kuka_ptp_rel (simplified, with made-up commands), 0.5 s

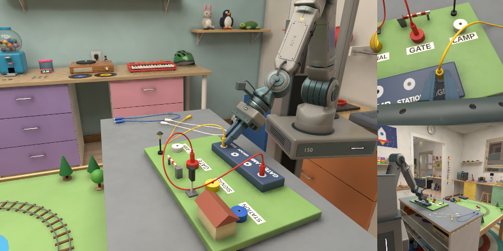R joints 50 16 1 132 -107 21 131, 322 -424 848, 13 -67 -73, -98 -18 -1, 11. Torso joints 378. Base. Camera 1051 -601 1187, -93 8 -37, 8 100 0

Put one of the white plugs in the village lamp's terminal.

PTP_REL {A1 -0.38, A2 -0.77, A3 -0.21, A4 0.12, A5 1.79, A6 -0.18, A7 -1.70}
GRIP(25.5)
